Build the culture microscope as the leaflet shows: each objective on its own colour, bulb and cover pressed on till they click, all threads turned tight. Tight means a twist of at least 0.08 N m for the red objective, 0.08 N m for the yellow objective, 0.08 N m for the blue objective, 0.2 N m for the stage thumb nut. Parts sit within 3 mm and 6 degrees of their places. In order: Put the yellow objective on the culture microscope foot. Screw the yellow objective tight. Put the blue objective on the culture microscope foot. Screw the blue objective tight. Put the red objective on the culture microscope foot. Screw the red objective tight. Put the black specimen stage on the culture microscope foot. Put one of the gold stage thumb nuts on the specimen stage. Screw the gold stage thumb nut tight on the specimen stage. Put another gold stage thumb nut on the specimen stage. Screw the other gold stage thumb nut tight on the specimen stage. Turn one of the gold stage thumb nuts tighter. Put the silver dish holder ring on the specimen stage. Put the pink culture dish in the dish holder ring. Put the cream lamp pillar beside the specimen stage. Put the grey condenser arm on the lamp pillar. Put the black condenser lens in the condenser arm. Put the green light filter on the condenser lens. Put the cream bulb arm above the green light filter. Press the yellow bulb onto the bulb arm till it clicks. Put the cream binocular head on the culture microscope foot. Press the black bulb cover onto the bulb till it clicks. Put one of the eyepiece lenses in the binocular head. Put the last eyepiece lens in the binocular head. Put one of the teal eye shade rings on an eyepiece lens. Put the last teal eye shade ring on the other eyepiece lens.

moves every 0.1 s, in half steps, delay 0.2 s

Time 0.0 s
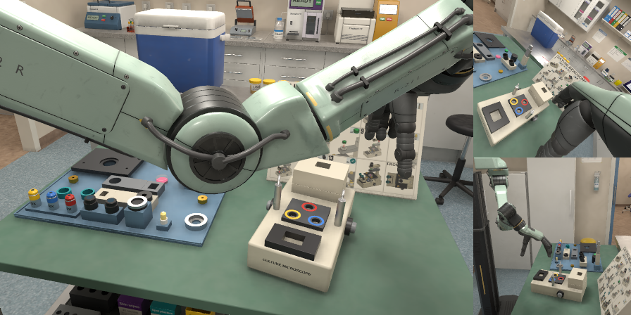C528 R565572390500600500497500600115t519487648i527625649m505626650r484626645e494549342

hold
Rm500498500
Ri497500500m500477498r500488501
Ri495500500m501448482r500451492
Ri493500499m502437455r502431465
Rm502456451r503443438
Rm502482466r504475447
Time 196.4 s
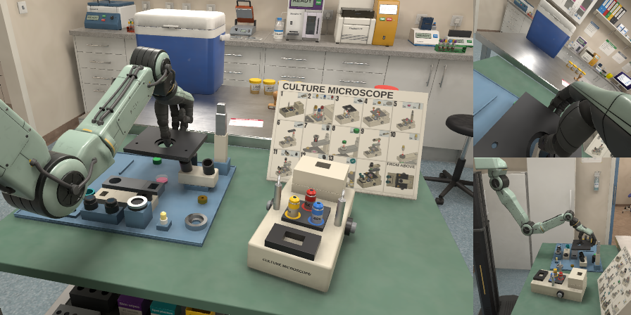C528 R460609482502600506526494596053t520519649i531591650m509591650r486552568e426584373

R596468451498504501500
R596470450497504499500
R596474450497504499500
R596474450498504501500
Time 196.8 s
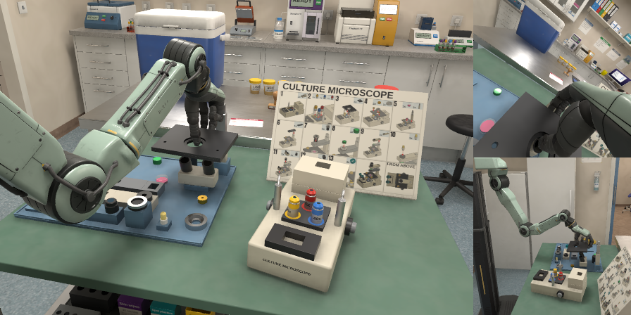C528 R481603471502600506528493596053t520519649i531591650m509591650r486552568e435584370

R596474450500506500500
R596476450497506499500
R595480448497504499500
R597478449497504499500
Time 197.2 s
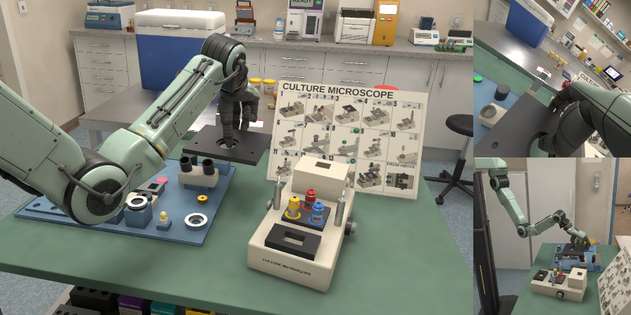C528 R502598460502600507532493595053t520519649i531591650m509591650r486552568e445582368

R597482449497504499500
R596482450498504501500
R596486450498504501500
R596490450499504498500
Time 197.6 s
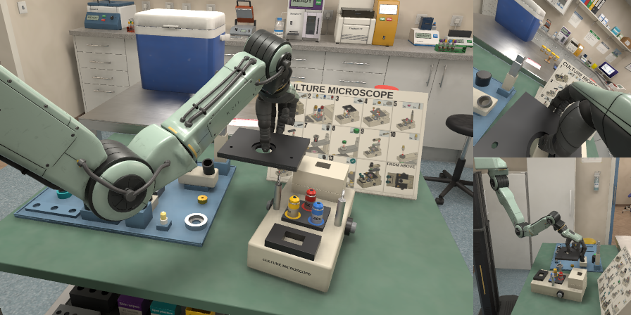C528 R524595449503600506534493594053t520519649i531591650m509591650r486552568e456577365

R588504452499504498500
R575518458
R548526475
R519526490499502498500
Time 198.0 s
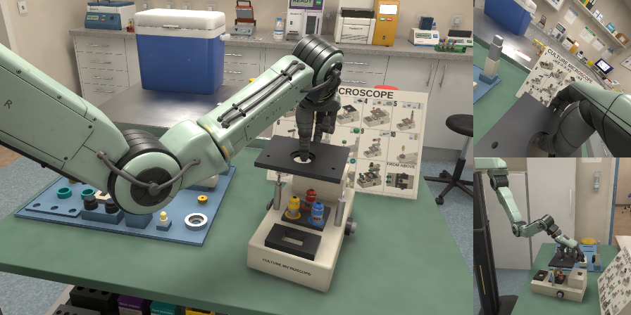C528 R544596439503600507537493593053t520519649i531591650m509591650r486552568e467571362

R501516497
hold
hold
hold
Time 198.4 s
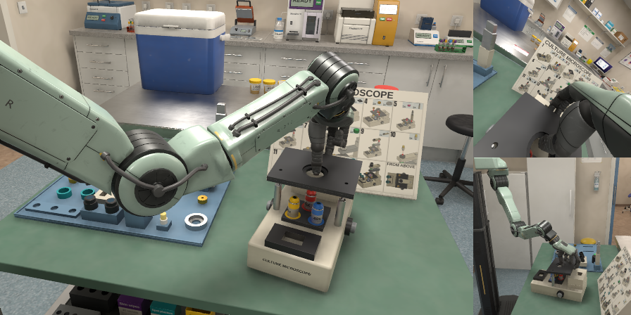C528 R549602437504600507537492593053t520519649i531591650m509591650r486552568e470570360

hold
hold
hold
R497492499496500502500
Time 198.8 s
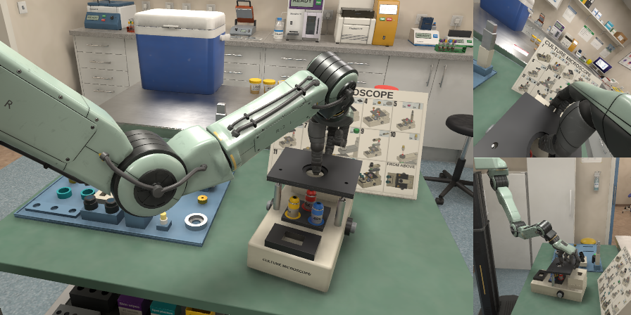C528 R549601437504600507537492592053t520519649i531591650m509591650r486552568e469571360

hold
R499494498
R499498498496502502500
R500498500495502503500
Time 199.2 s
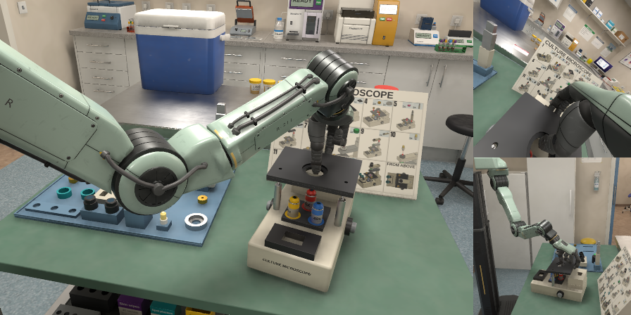C528 R549601437503600506537493593053t520519649i531591650m509591650r486552568e470570360

hold
R498496501495500503500
hold
R498496501496502502500
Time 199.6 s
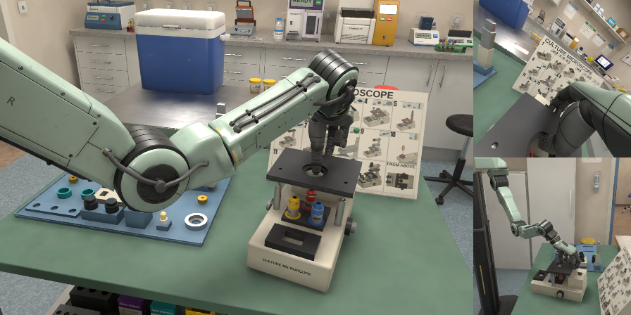C528 R549602437502600504538495592053t520519649i531591650m509591650r486552568e470569361

R500496500495502503500
R498496501
R498498501496500502500
R497502499496500502500
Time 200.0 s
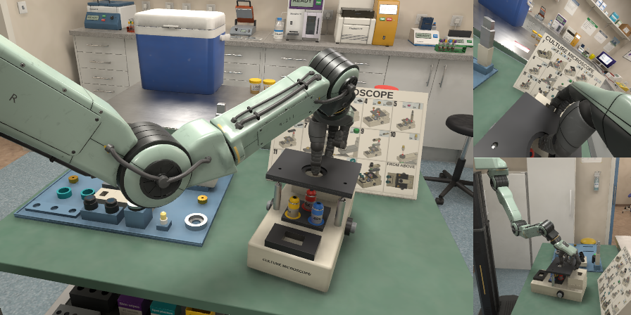C528 R549602437501600502539498592053t520519649i531591650m509591650r486552568e471568362

R499502498
R499504498
R499504498
R499504498
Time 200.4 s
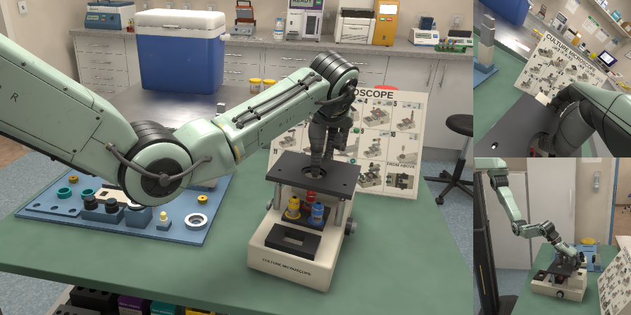C528 R549604437500600501539499592053t520519649i531591650m509591650r486552568e471568362

R497504499
R497504499
R498504501
R500504500
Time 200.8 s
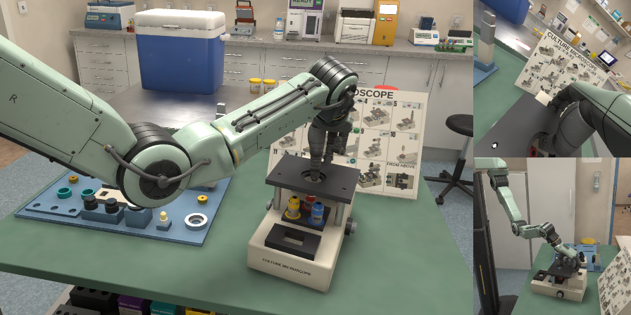C528 R549606437500600501539499592053t520519649i531591650m509591650r486552568e471568362

R499504498
hold
hold
hold
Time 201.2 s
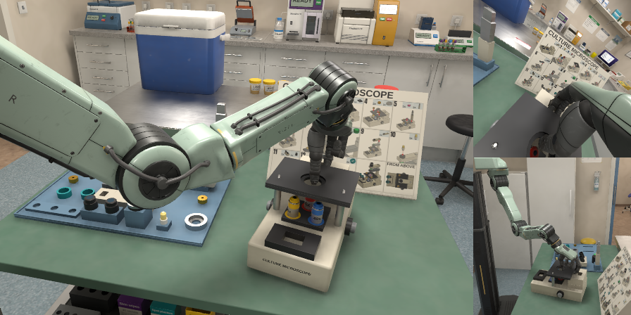C528 R549609437500600501539499592053t520519649i531591650m509591650r486552568e470569362

hold
hold
R497492499
hold
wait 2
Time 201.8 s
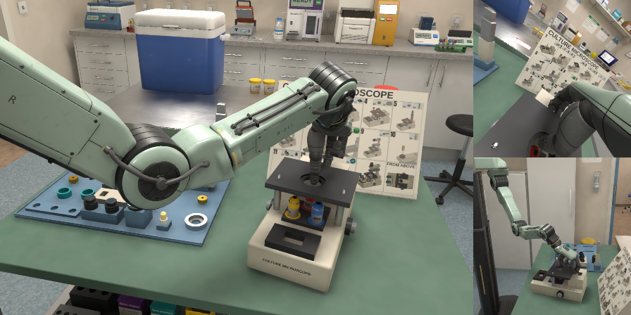C528 R549608437500600501539499592053t520519649i531591650m509591650r486552568e470569362

R499498498500500500500t503530494i499486498m499486497
Rt499500500i500499500m500499500
Rt500499500i500501500m500501500
R497498499
Rt500499500i500501500
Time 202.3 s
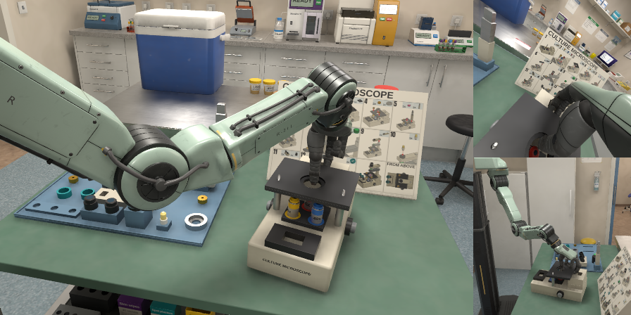C528 R549608437500600501539499592056t520517649i531592650m508592650r486552568e470569361

Ri500501500m500501500
Rt500496500i500505500m500505500r500500501
Rt500494500i500508500m500509500r500498505
Ri500509500m500509500r500497508
Rt500498500i500505500m500504500r500497508
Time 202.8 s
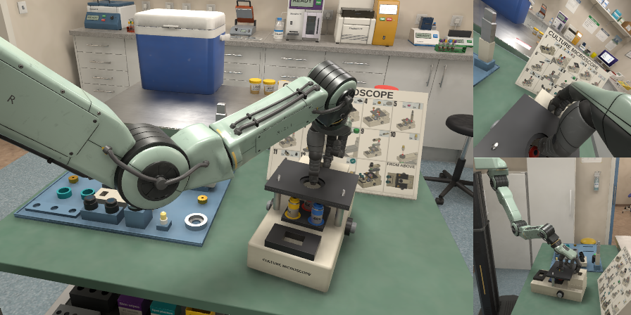C528 R549608437500600501539499592062t520515649i531596650m509596650r486552569e470569362

R500494500i500501500m499500500r500499506
R500482500t500501500i500498500m500498500
R500472500i500497500m500498500r500500502
R500472500
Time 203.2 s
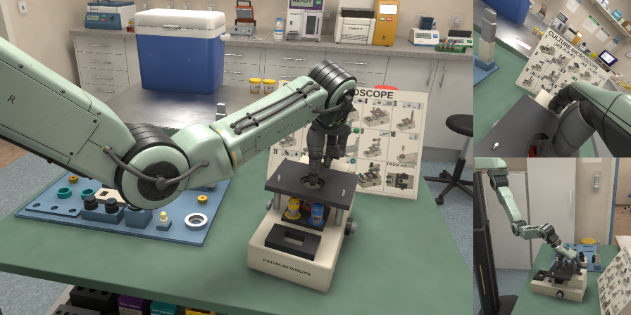C528 R549607437500600501539499592072t520511649i531602650m508602650r487549578e470569362

R500482500
R500492500
hold
hold
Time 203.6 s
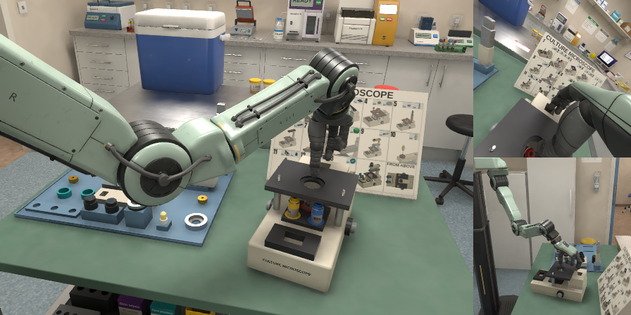C528 R549603437500600501539499592069t520512649i531600650m508600650r487548579e471568362

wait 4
Ri499501500m500499499
Rt500494500i497508501m499486495
Rt500485501i494517501m498465477
Rt500479499i493520499m499458456
Rt500482498i492515497m501471453
hold
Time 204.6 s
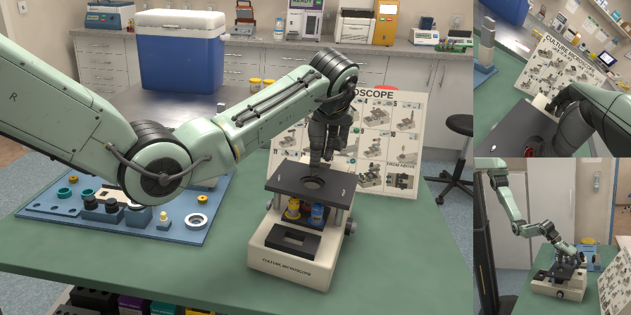C528 R549603437500600501539499592072t519505650i528610651m507581641r487548579e471568362

Rm501497488
Rm500499493
Rm500500495
hold
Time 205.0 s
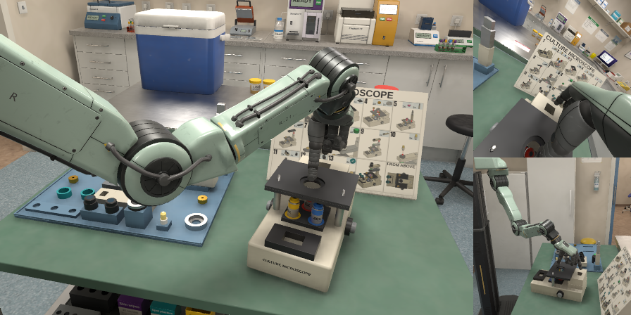C528 R549603437500600501539499592082t519487648i520624648m508552595r487548579e471568362

Rt500504501i500498501
R496490502t500508501i500491501
R488474504500502500500t500510501i500488501
R466468509500508500500t500510500i500488500
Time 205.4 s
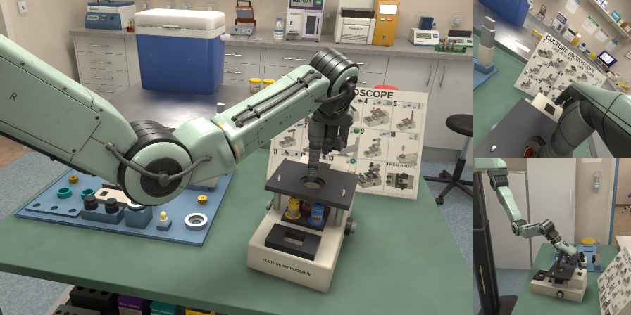C528 R549603437500600501539499592081t519488648i520624649m508552590r487548579e471568362

R437474513500514500500t500510500i500490500
R415488518500516500500t500510500i500490500
R403504522498518501500t500511500i500490500
R404520524498518501500t500511500i500490500
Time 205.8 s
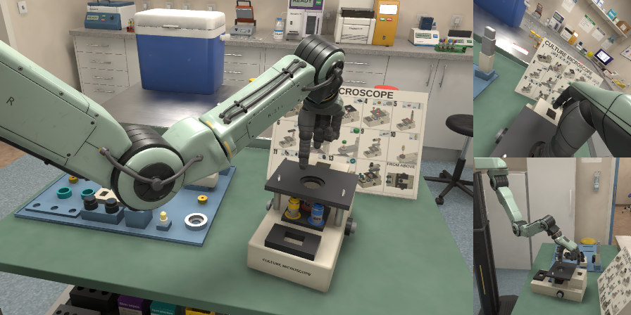C528 R542597438500600501544499590060t520502649i520608650m508552590r487548579e466571363

R407534522498518501500t500511500i500489500
R411542520498518501500t500510500i500489500
R413548519500518500500t500509500i500490500
R414552521500516500500t500509500i500496500
